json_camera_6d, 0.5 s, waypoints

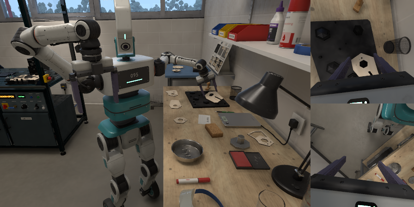R -210 2 703, 2 91 41, 79 -26 55, 128. L 435 -90 1494, 40 74 54, 91 -35 -21, 90. Base. Camera 592, -2 -91 -41
{"right": {"position": [-0.210, 0.002, 0.703], "rotation": [-0.607, -0.315, 0.729, 0.794, -0.260, 0.549], "gripper": 0.128}, "left": {"position": [0.435, -0.090, 1.494], "rotation": [-0.031, -0.579, 0.815, 0.914, -0.346, -0.211], "gripper": 0.090}, "base": [0.000, 0.000, 0.000]}

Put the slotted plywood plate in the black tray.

{"right": {"position": [-0.210, 0.002, 0.703], "rotation": [-0.607, -0.315, 0.729, 0.794, -0.260, 0.549], "gripper": 0.128}, "left": {"position": [0.465, -0.097, 1.491], "rotation": [0.106, -0.497, 0.861, 0.976, -0.114, -0.186], "gripper": 0.080}, "base": [0.000, 0.000, 0.000]}
